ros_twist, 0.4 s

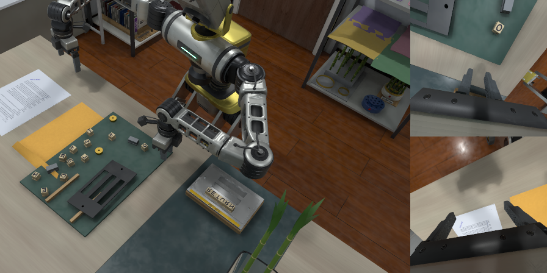R 350 -400 121, 0 0 -100, 3 100 0, 110. L 335 155 85, 0 0 -100, -95 -31 0, 27. Base. Camera 846 677 1075, -52 -38 -77, -70 70 13

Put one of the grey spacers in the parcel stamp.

right_twist: {linear: {x: 0.000, y: 0.000, z: 0.000}, angular: {x: 0.00, y: 0.00, z: 0.00}}
right_gripper: {position: 0.110}
left_twist: {linear: {x: 0.038, y: -0.266, z: -0.016}, angular: {x: 0.01, y: 0.00, z: 0.17}}
left_gripper: {position: 0.027}
cmd_vel: {linear: {x: 0.000, y: 0.000}, angular: {z: 0.000}}
